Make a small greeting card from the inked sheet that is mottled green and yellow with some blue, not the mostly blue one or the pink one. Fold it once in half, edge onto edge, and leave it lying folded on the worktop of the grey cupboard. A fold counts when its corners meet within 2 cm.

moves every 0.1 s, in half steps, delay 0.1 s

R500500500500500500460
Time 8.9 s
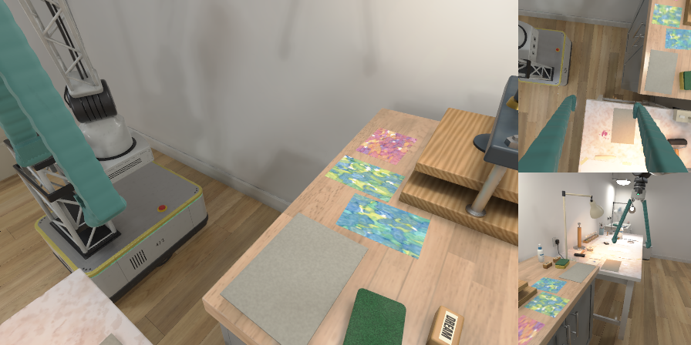C537 R426563332500600500579500439190e367461447

R503500502500502500460
R510500507500506500460
R521502511500514500500
R533502515500524500500
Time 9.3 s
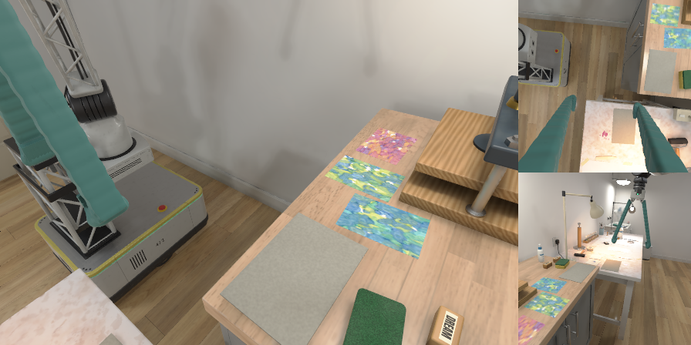C537 R427563333500600500577500437187e367461447

R545504520500532500460
R553504525500536500460
R556506527500538500460
R557506525501540498460
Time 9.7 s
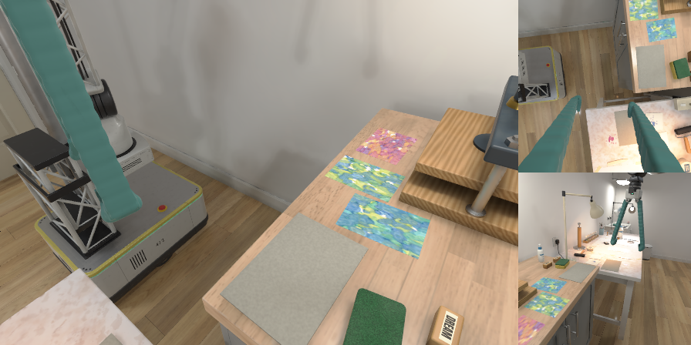C537 R437564338499600500560500420152e371462448

R557506525501540498460
R556506524501540498460
R557506525501538498462
R557506525499538497500
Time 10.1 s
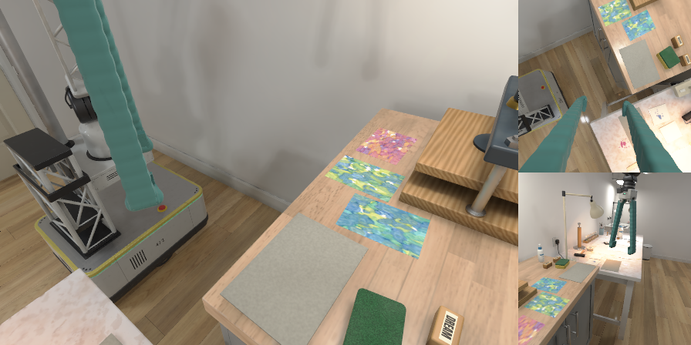C537 R449566343499600500534500406116e377463450

R559506527499540497500
R556504527501540498500
R557506525501540498500
R557506525501540498500
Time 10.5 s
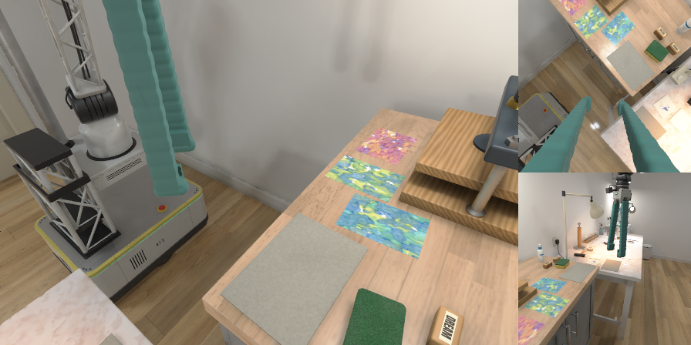C537 R462567349499600500505500400092e383464451

R556504527501538498500
R557506525501538498500
R557506525501540498500
R557508525501540498500
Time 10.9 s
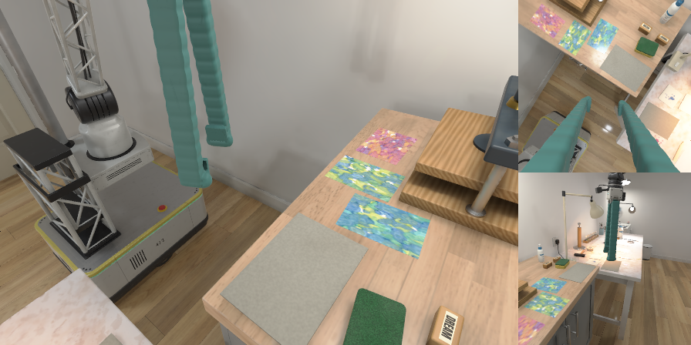C537 R474568355499600500476500403092e389467452

R557506525501540498500
R559504527499540497500
R557506525500540500500
R556504527501538498500
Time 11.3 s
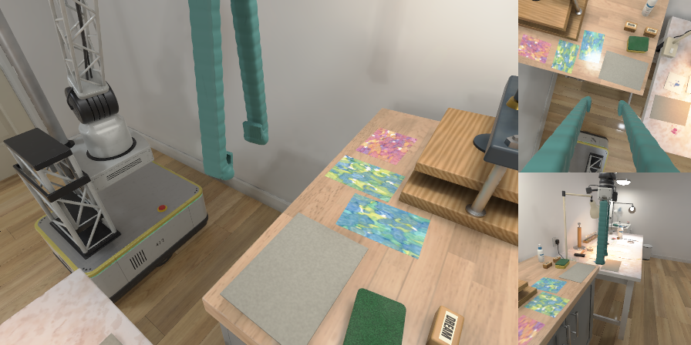C537 R486569360499600500448499415092e396469453

R556506524501538498500
R556504527501540498500
R559508527501540498500
R557506525501540498500
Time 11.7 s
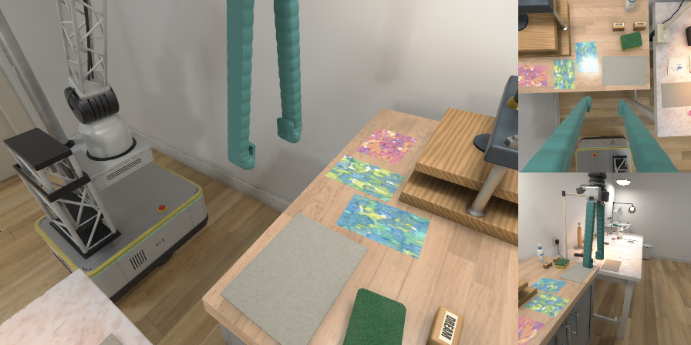C537 R499571366499600500425499433092e404473453

R557504525499540497500
R557508525499538497500
R556506527501538498500
R555504526501540498500
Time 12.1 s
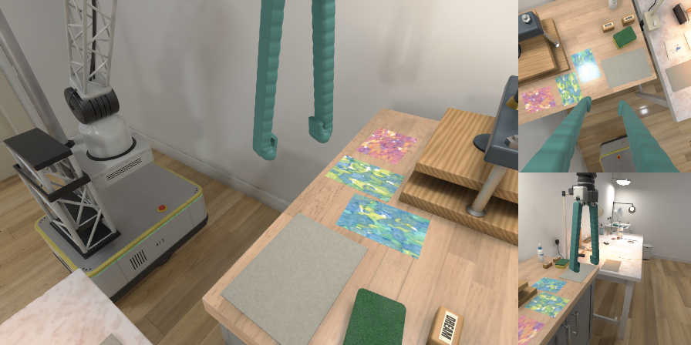C537 R511572371500600500409500458092e412477454

R557506525501540498500
R559506527500540500500
R557506525500540500500
R556506527501538498500
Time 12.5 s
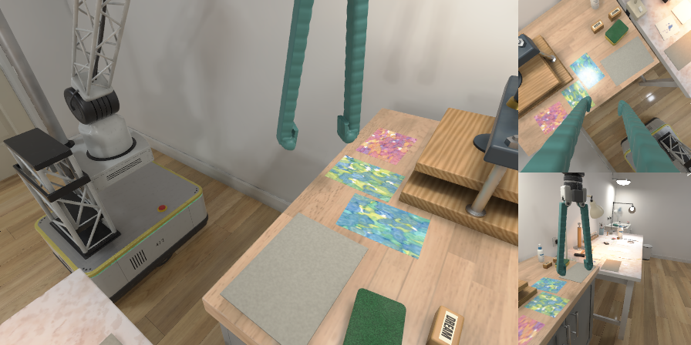C537 R523573377499600500401499487092e421484454

R556504524501538498500
R557506525501540498500
R559508527501540498500
R555506526499540497500
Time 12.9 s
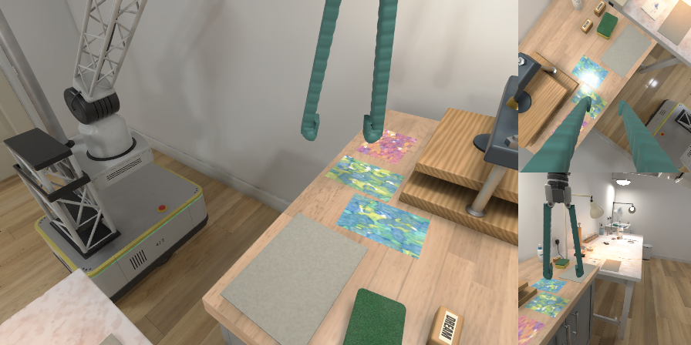C537 R535575383499600500401499516092e430491454

R553506525501536498500
R548502522500532500500
R536506514500526500500
R523502513501516498500
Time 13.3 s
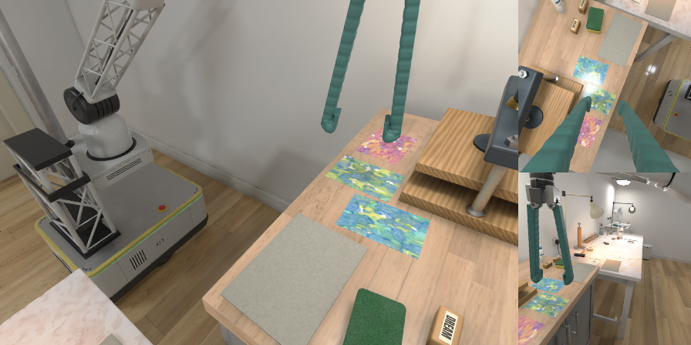C537 R546576387499600500409499541092e440500454

R511498505501508498500
R506500502
hold
hold
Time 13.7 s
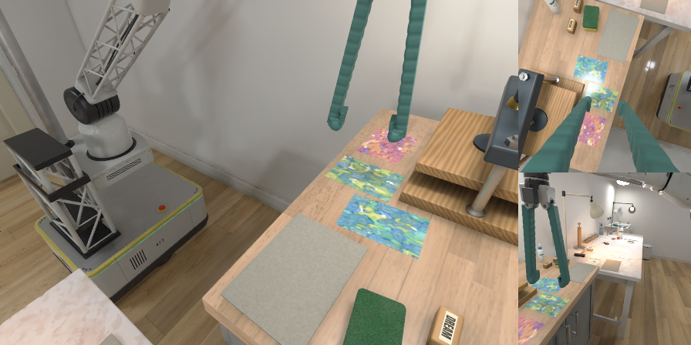C537 R549576389500600500411500546092e443503454

R498504499500502500500
R504526493500510500500
R513550487500520500500
R518574483500528500500
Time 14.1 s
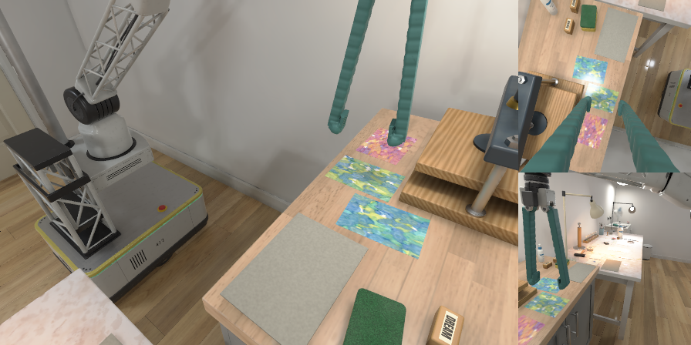C537 R549580388500600500414500550092e443503454

R515582484500528500500
R509580489498518499500
R503570495
R500550500
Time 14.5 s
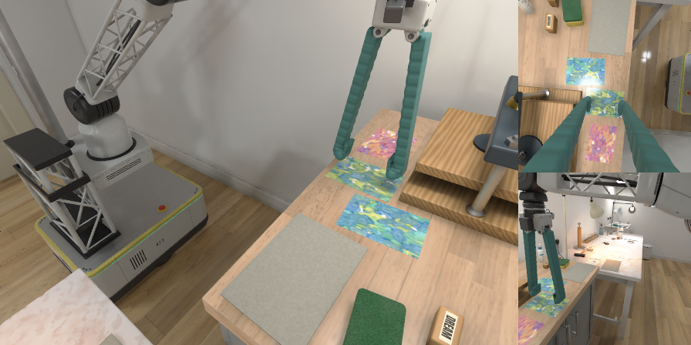C537 R552597385499600500423499564092e445507452

R499532502499498497500
R496514502501486498500
R494506501500474500500
R494506501500466500500
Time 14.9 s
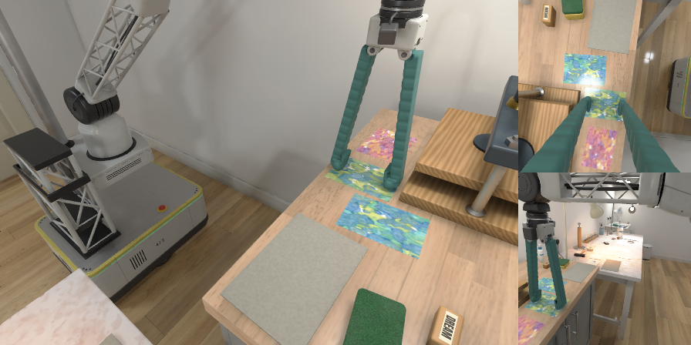C537 R552602385500600500419500558092e443504453

R493506503500464500500
R493506500500462500500
R494506501500462500500
R494506501500462500500
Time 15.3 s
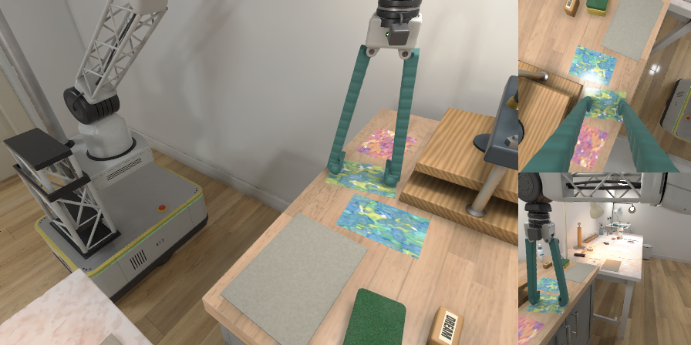C537 R551602385500600500406500535092e442502453

R492506502500462500500
R492506502500462500500
R493506500500462500500
R494506501500464500500
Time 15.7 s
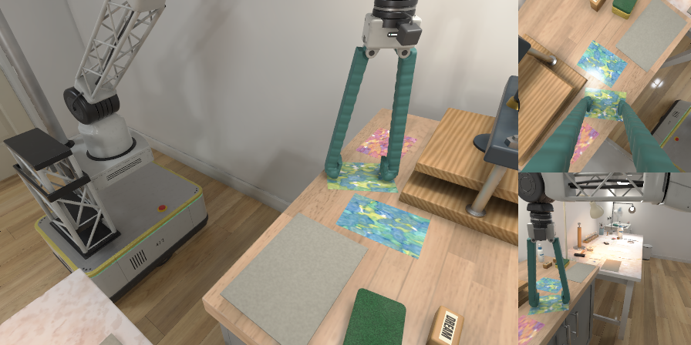C537 R549602385500600500400500509092e441501454

R494506501500468500500
R496506502500480500500
hold
hold
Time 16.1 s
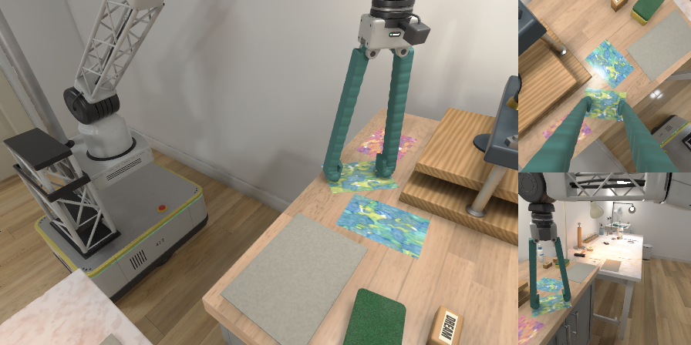C537 R548602385500600500400500491092e440500454

R500496500500498500500
R500488500500498500540
R500486500500500500540
R500492500500500500540
R499500502500500500540
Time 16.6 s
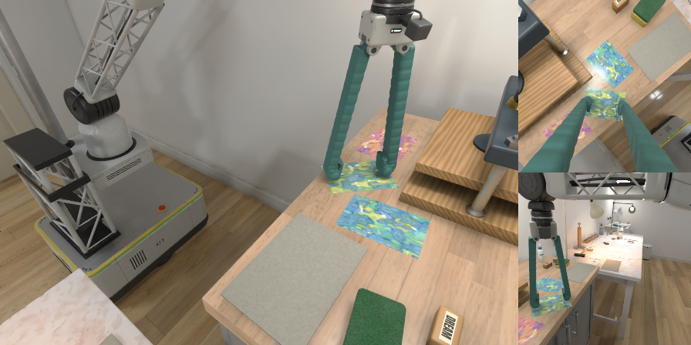C537 R548601385500600500400500491092e440500454

R499500502500500500540
R500498500500500500540
R500500500500500500537
hold
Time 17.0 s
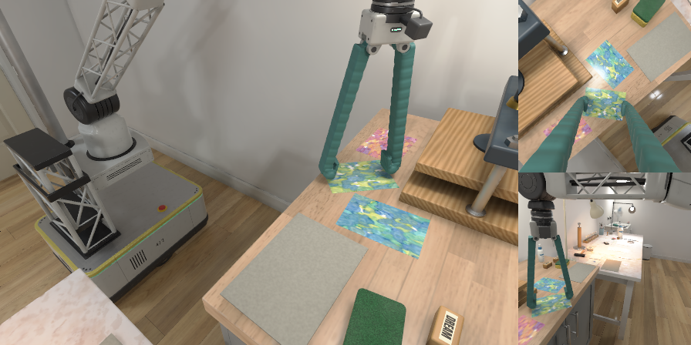C537 R548601385500600500400500490118e440500454

hold
hold
hold
hold
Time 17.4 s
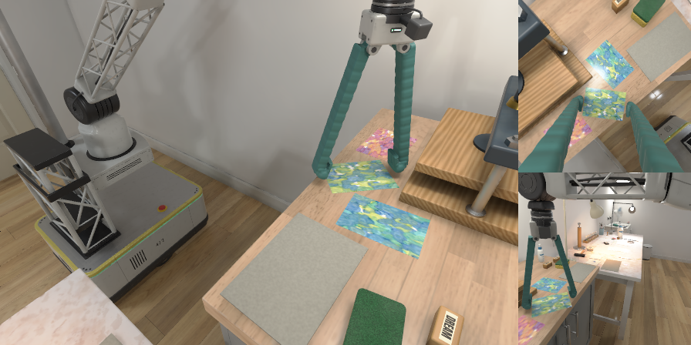C537 R548601385500600500400500491146e440500454

hold
R500508500
R502516501500502500500
R501518503
R501514503500500500460
R503506502500500500460
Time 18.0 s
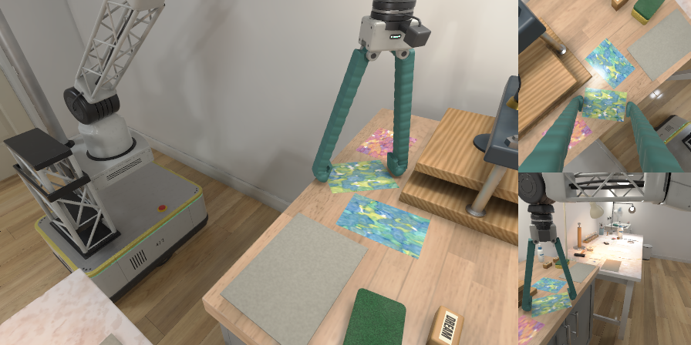C537 R549604386500600500400500491146e440500454

R506504502500500500460
hold
R503504499500500500460
R500504500500500500490
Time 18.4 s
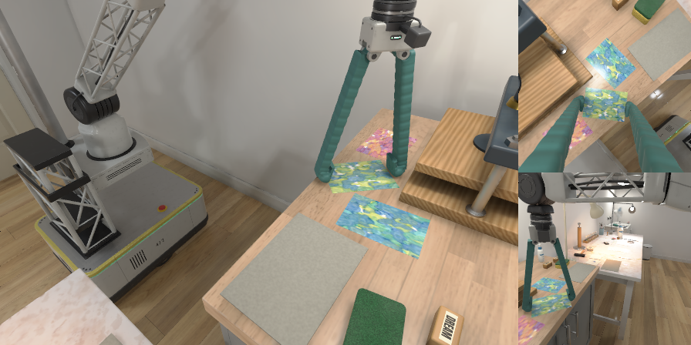C537 R549603386500600500400500491136e440500454

R500504500500500500490
R499504502500500500490
R502504501500500500490
R500504500500500500490
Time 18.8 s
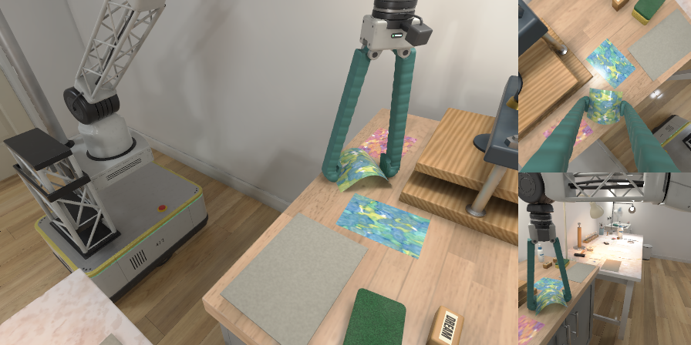C537 R549603386500600500400500492103e441500454

R500504500500500500490
R497502501500500500490
R499502502500500500490
R500502500500500500490
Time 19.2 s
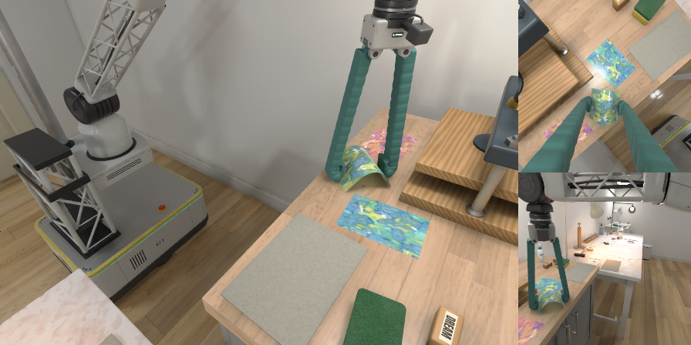C537 R550602386500600500400500492088e441500454

R500502500500500500490
R499502502500500500490
R499502502500500500490
R500502500500500500490
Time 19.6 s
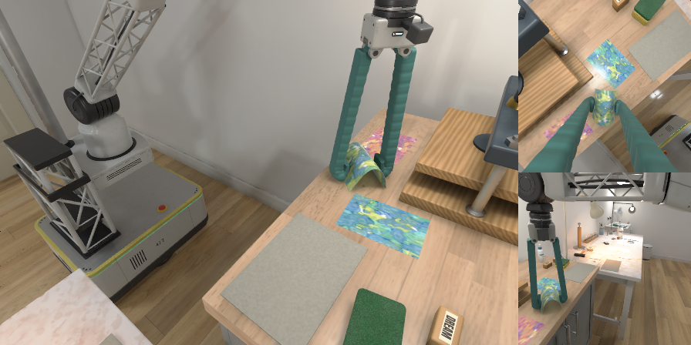C537 R550602386500600500400500492071e441500454

R498500499500500500490
R498500499500500500490
R497500501500500500490
R499502502500500500490
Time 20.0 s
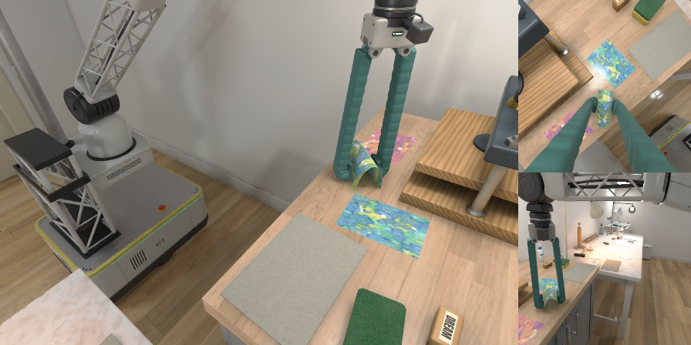C537 R550602386500600500400500491050e441500454

R499502502500500500490
R502502501500500500490
R500502500500500500490
R500502500500500500490
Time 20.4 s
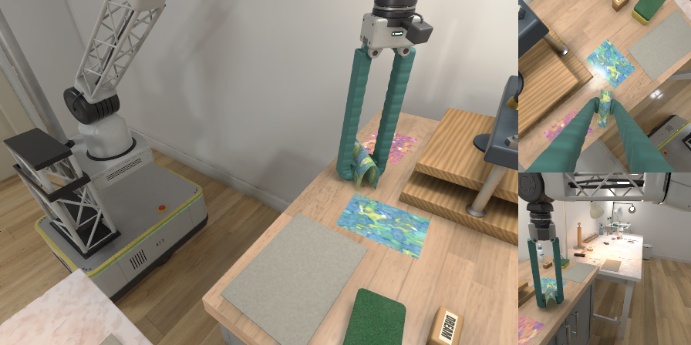C537 R549602386500600500400500491033e441500454

R498502499500500500490
R500502500500500500490
R500502500500500500490
R500502500500500500493
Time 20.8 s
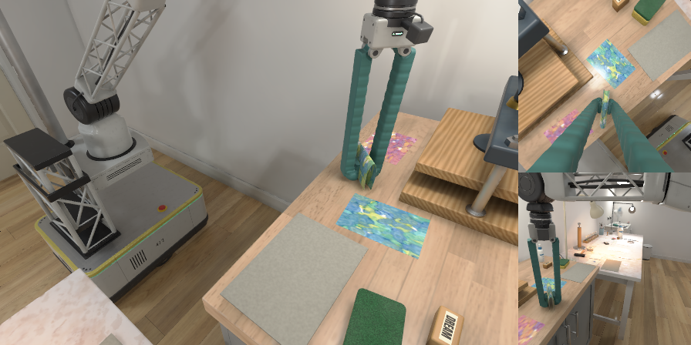C537 R550602386500600500400500491016e441501454

R499502502500500500495
hold
R499500502500500500495
hold
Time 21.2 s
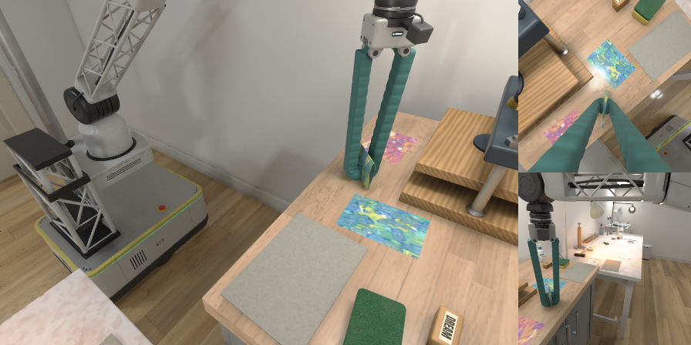C537 R550602386500600500400500491002e441500454

hold
hold
hold
R500500500
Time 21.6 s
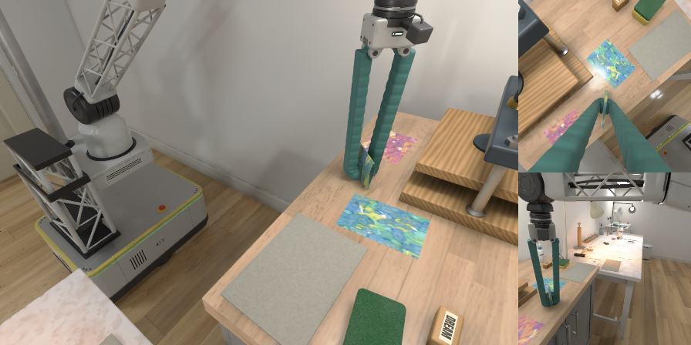C537 R549602386500600500400500491001e440500454

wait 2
R500500500500500500540
R500500500500500500540
R500500500500500500540
R500500500500500500540
R500502500500500500540
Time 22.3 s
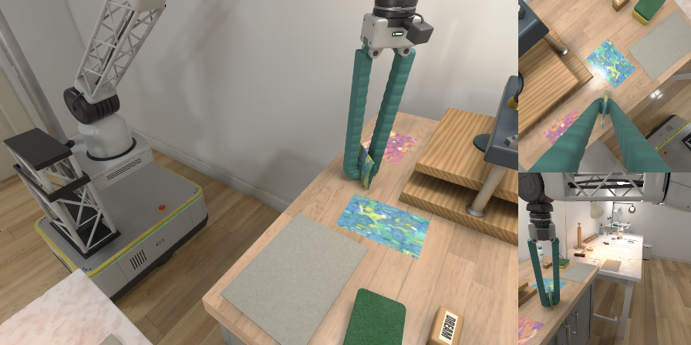C537 R549602386500600500400500491003e441501454

R502502501500500500540
R502502501500500500540
R502502501500500500540
R500502500500500500538
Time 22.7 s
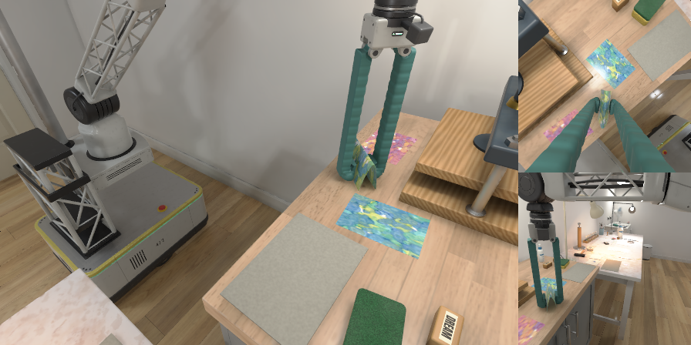C537 R549602386500600500400500492038e441501454

hold
hold
R500500500
hold
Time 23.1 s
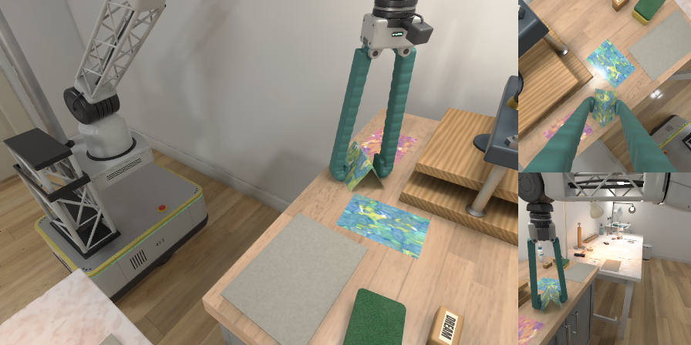C537 R550602386500600500400500491075e441501454

hold
R499490502500500500460
R499472502500500500460
R500460500500500500460
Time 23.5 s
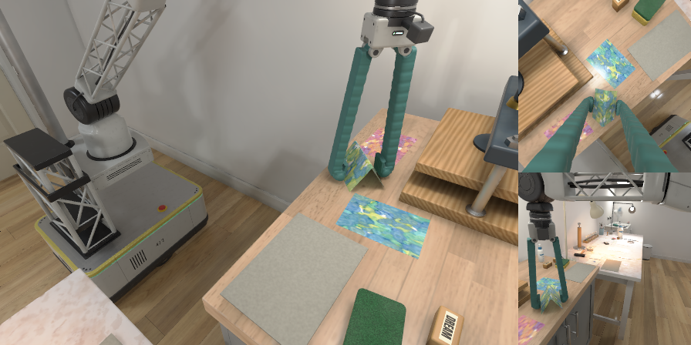C537 R549602386500600500400500491076e441501454

R500462500
R499474502500500500460
R500484500500500500460
R500494500500500500460
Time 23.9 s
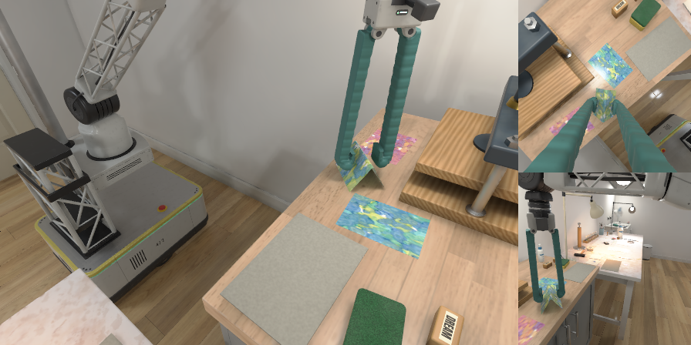C537 R550594386500600500400500492047e441501454

R500500500500500500460
R499496502500500500466
R499494502
R500494500
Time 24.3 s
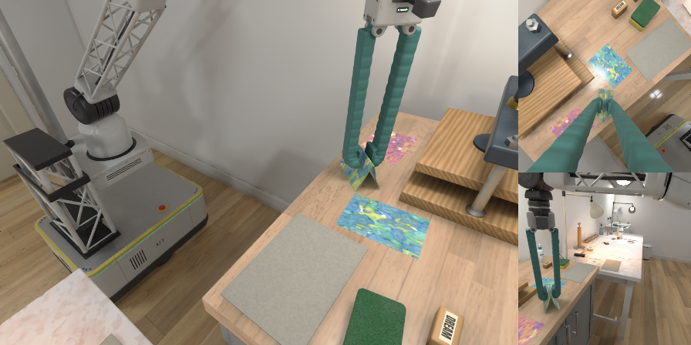C537 R549594386500600500400500492012e441501454

R500494500
R500494500
R500492500
R500492500502500494500
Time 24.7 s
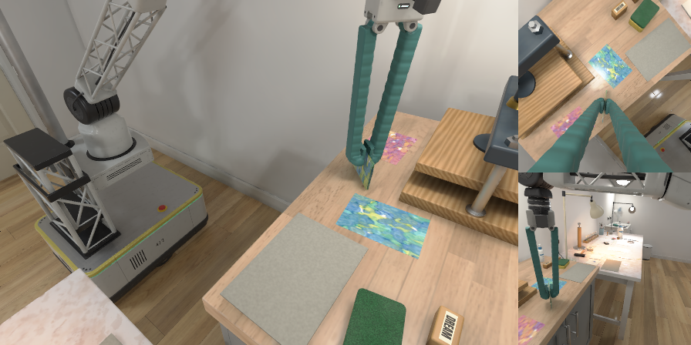C537 R550592386500600500400500492002e441501454

R500496500502500482500
R500494500501500472500
R499494502501500465500
R497494501503500459500
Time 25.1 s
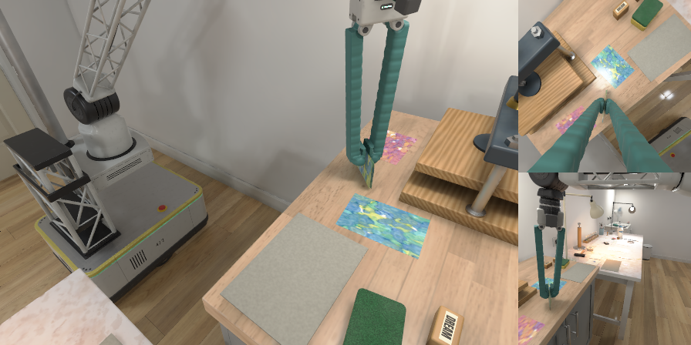C537 R550592386513599501401513491002e432492456

R497492501502500456500
R498492499502500456500
R499498502503500459500
R497506501503500459500
